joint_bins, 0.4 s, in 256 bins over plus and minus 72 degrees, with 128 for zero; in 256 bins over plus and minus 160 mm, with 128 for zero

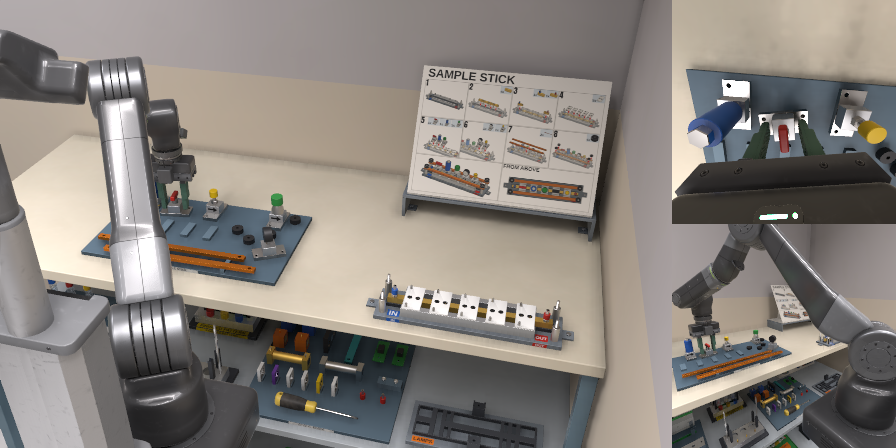R joints -30 54 60 0 66 20, 636 255 38, -1 0 -100, 16 -99 0, 40. Torso joints 466. Base. Camera -699 -518 933, 81 23 -54, 26 -96 -1

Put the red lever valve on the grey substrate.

128 129 128 128 127 128 93 128 128 128 128
